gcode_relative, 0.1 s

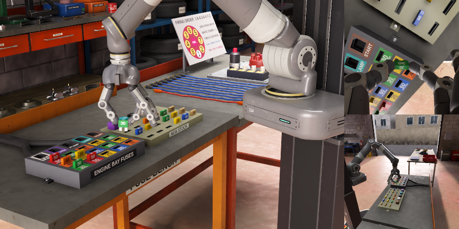R 379 -378 81, 0 1 -100, -76 65 0, 25, tips 0 -25 175, 30 98 175, 0 23 178, -30 99 175. Base. Camera 1146 989 563, -55 -79 -29, -82 58 -2

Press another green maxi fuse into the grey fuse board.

G91 G1 X4.0 Y0.4 Z0.8 A-0.3 B0.3 C4.1 S10.4
